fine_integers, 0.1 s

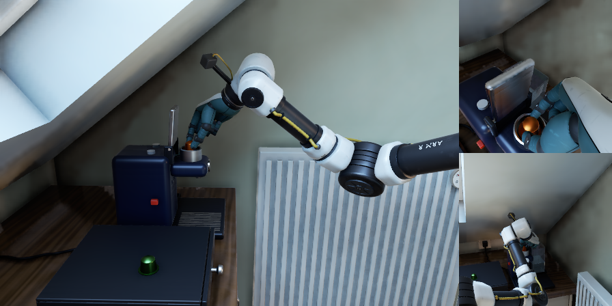R 533 -543 226, 46 19 -87, 38 -93 0, 11, tips 15 29 124, 15 64 125, 7 45 62, -10 43 56, -22 42 51. Camera 475 256 441, -4 -96 -29, -100 4 1
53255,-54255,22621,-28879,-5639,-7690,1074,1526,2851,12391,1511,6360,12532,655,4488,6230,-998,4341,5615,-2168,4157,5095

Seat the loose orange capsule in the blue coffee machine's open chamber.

53245,-54244,22632,-28869,-5639,-7706,973,1525,2796,12392,1511,6416,12534,652,4491,6224,-1010,4365,5605,-2129,4157,5087
